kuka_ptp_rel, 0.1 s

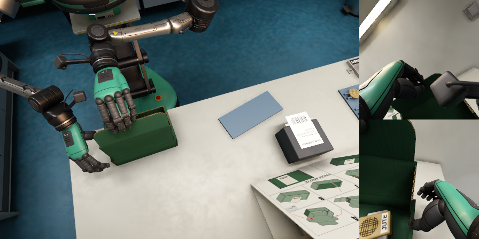R joints 64 42 -60 99 41 -58 76, 615 -91 937, 15 45 -88, 98 -21 6, 63, tips 15 8 124, 21 86 125, 4 85 126, -13 86 121, -28 89 109. L joints 80 24 -73 105 0 -82 74, 618 -3 1102, 69 2 -73, -73 -1 -69, 0, tips 16 -42 124, 24 -54 125, 4 -55 125, -12 -56 122, -27 -55 110. Torso joints 252. Base. Camera 844 94 1565, -39 10 -92, 29 96 -2

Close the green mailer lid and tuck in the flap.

R: GRIP(66.8)
L: PTP_REL {A1 -1.25, A2 0.57, A3 -1.86, A4 0.85, A5 -5.87, A6 0.21, A7 2.61}
